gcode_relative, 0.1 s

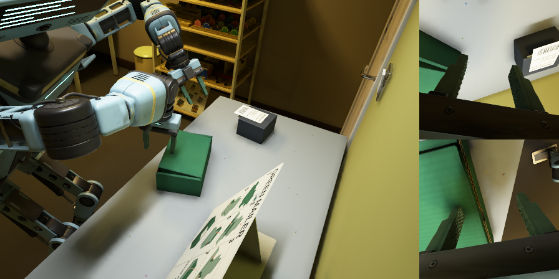R 477 -48 100, -6 1 -100, -100 5 6, 70. L 562 192 153, 49 -15 -86, 75 58 33, 55. Base. Camera 659 -756 705, -3 79 -62, 99 10 7

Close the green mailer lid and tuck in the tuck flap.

T1 G91 G1 X-0.5 Y0.5 Z-6.5
T2 G91 G1 X12.3 Y7.7 Z-1.6 A3.3 B-1.7 C-6.6 S55.5
